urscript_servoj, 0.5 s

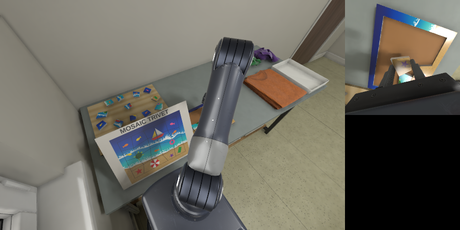R joints 47 57 80 1 43 8, 404 -362 863, 1 1 -100, -82 -57 -1, 44. Torso joints 572. Base. Head -29 53. Camera 6 116 1590, 53 -29 -80, -48 -88 0
servoj([0.8151, 0.9929, 1.3886, 0.0150, 0.7578, 0.1375])
rq_move(153)
set_torso([0.572])
set_base([0.000, 0.000, 0.0000])
set_head([-0.5035, 0.9208])

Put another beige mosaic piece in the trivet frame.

servoj([0.9717, 0.9818, 1.4694, 0.0101, 0.6830, 0.4826])
rq_move(165)
set_base([0.000, 0.000, -0.0002])
